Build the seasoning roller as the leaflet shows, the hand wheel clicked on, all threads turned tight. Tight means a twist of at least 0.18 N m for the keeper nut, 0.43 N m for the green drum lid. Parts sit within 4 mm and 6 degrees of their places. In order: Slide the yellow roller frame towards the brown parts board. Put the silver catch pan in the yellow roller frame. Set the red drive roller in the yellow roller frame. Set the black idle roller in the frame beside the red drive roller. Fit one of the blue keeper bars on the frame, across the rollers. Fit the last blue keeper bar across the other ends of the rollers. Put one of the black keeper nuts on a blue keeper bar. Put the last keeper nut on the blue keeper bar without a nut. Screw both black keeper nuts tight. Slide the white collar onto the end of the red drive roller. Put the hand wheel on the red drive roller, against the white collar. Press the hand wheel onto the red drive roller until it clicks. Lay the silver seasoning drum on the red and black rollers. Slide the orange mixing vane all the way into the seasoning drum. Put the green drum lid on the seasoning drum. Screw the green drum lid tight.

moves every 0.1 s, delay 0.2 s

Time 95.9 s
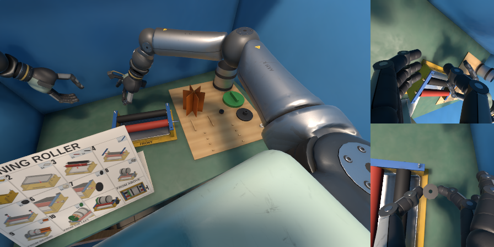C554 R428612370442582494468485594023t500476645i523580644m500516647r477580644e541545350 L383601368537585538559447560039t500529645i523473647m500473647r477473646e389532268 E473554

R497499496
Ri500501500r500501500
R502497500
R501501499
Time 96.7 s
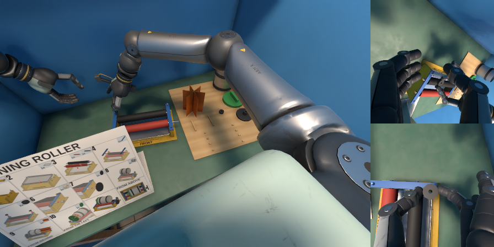C554 R420614363444581486469495595023t500475645i523581644m500516646r477581644e531546347 L383601368537585538559447560039t500529645i523473647m500473647r477473646e389532268 E473554

R501511499
R502509499
R502505499
hold
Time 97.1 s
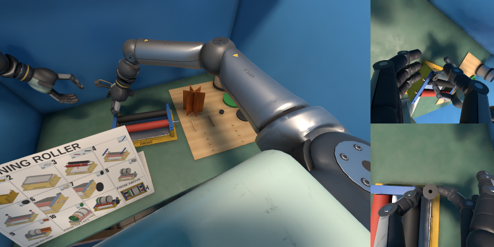C554 R417620363444582486469495595023t500475645i523581644m500516646r477581644e529549347 L383601368537585538559447560039t500529645i523473647m500473647r477473646e389532268 E473554

Rt500507498i500500499m500490496r500499500
Rt500506499m500491497
Rt500505499m500493498
Rt500502500i500501500m500498500r500501500
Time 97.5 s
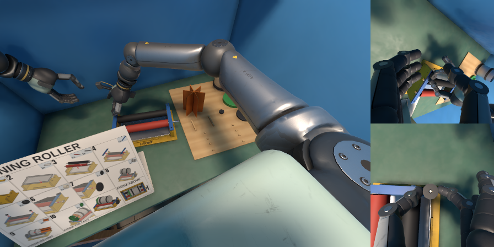C554 R417622363444581486469495595023t500475645i523580644m500516647r477580644e529550347 L383601368537585538559447560039t500529645i523473647m500473647r477473646e389532268 E473554

Rt500500499m500501500
Rt500499500i500500501
Rm500501500
Rt500499500
R501499499t500497500m500503500
Rt500492500i500507496m500508500r500507496
Rt500494500i500514491m500509500r500513492
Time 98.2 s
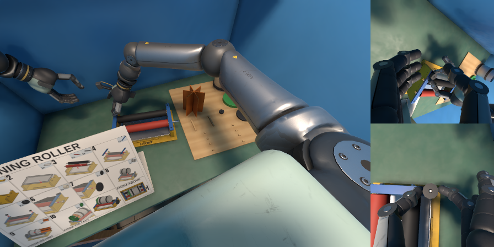C554 R418622363444582486469495595027t500474645i523581644m500518647r477581644e529550347 L383601368537585538559447560039t500529645i523473647m500473647r477473646e389532268 E473554

Rt500497500i500515490r500516490
Ri500514490r500513491
Rt500502500i500510492r500510492
R501497499
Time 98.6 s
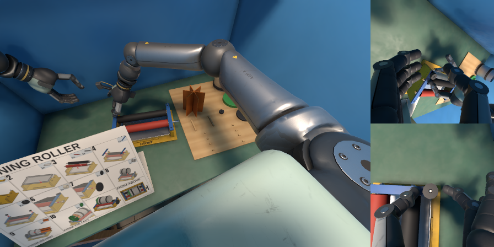C554 R417622363444582486469495595041t500468645i523594636m500527647r477594636e528550347 L383601368537585538559447560039t500529645i523473647m500473647r477473646e389532268 E473554

R501484499t500502500i500503497r500504496
R503468499501500500500i500502498
R512455500505495499500t500501500e507472501
R522448501509490499500e515463501
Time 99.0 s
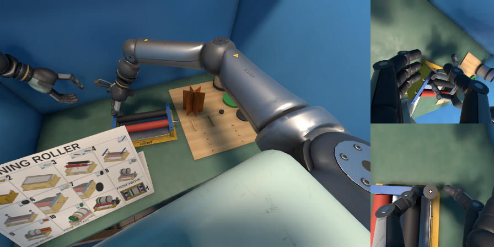C554 R417617363444581486469494595040t500470645i523601630m500527647r477601630e529549346 L383601368537585538559447560039t500529645i523473647m500473647r477473646e389532268 E473554

R535449503517485498500r500501500e526458501
R547458503524482496500e534461500
R553466503528482494500e539463497
R556471503531483492500e542465494
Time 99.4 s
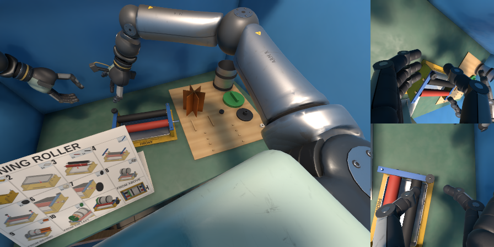C554 R429596364447585494453477585039t500470645i523602629m500527647r477603628e537534348 L383601368537585538559447560039t500529645i523473647m500473647r477473646e389532268 E473554

R557477503531485491500e540469491
R558481503531486489500
R559486504529486487500
R561491504526485486500
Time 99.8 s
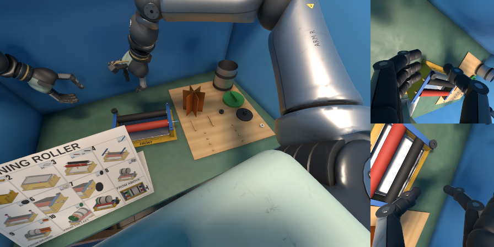C554 R450586366454587518434453558039t500470645i523602629m500527647r477603629e556519345 L383601368537585538559447560039t500529645i523473647m500473647r477473646e389532269 E473554

R562497505521484484500e538492489
R562501506517484483500e538498489
R562505506511483482500e541505489
R560510505505482482500e542512489
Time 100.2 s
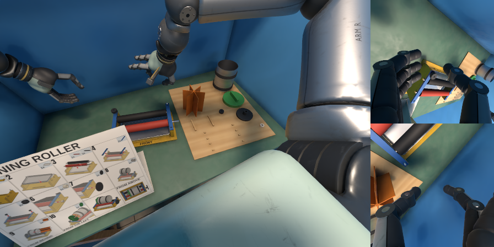C554 R479582370466583545413454517039t500470645i523602629m500527647r477603629e574512341 L383601369537585538559447560039t500529645i523473647m500473647r477473646e389532269 E473554

R559515506500479483500e542516487
R558519507495477483500
R557523507491475484500
R554526507489474485500
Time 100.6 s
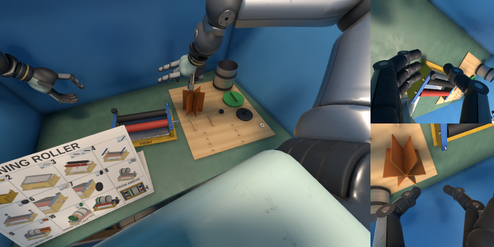C554 R506587373474587541403478486039t500470645i523602629m500527647r477603629e594517335 L383601369537585538559447560039t500529645i523473647m500473647r477473646e389532269 E473554

R553529507488473487500
R551533506488472488500
R549537505488472489500e503509501
R545539505490472491500e496506505
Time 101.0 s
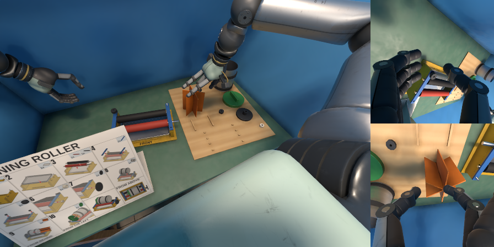C554 R530600376482597517413492452039t500470645i523602629m500527647r477603629e607527330 L383601369537585538559447560039t500529645i523473647m500473647r477473646e389532269 E473554

R541541505493473492500e495508506
R537544504495474493500e493510508
R524539502498481496500e494509507
R513531500500488497500
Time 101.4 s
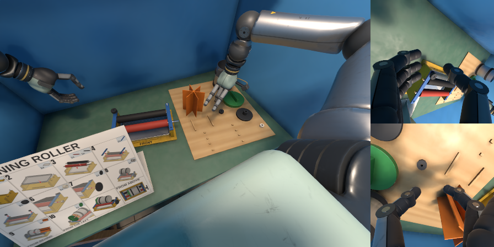C554 R550618379493600498439494421039t500470645i523602629m500527647r477603629e608531331 L382601369537585538559447560039t500529645i523473647m500473647r477473646e389532269 E473554

R506516499
R501504499
hold
hold
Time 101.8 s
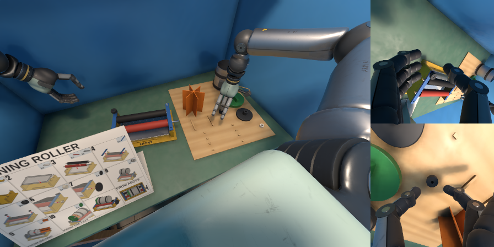C554 R555630379497600496451495413039t500470645i523602629m500527647r477603629e607535332 L383601368537585538559447560039t500529645i523473647m500473647r477473646e388532269 E473554

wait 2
R498498498
hold
R498498498
hold
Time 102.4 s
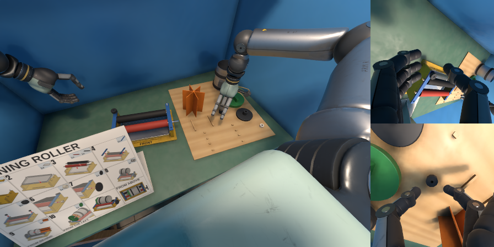C554 R555630379497600496451495413039t500470645i523602629m500527647r477603629e607535332 L383601368537585538559447560039t500529645i523473647m500473647r477473646e389532269 E473554

hold
R500499499
R500503499t500499500m500501500
R499514499500502500500
R499523499500503500500
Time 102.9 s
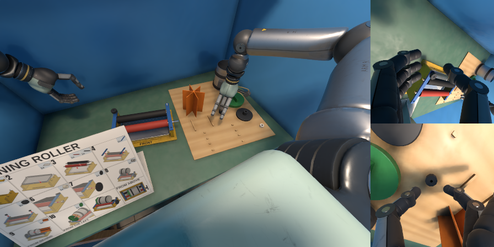C554 R554630379497600496451495413039t500470645i523602629m500527647r477603629e606535333 L383601369537585538559447560039t500529645i523473647m500473647r477473646e389532269 E473554

R499525499
R499519498
R500509498
hold
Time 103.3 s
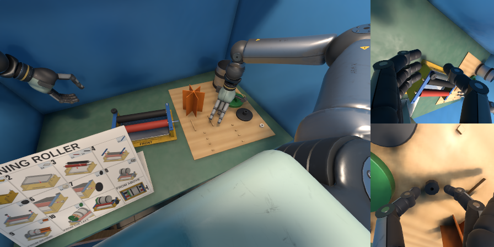C554 R554639379497600496449495414041t500470645i523602629m500528647r477603629e605538334 L383601368537585538559447560039t500529645i523473647m500473647r477473646e389532269 E473554

hold
hold
Rt500502500m500496499
Rt500505500m500494499
hold
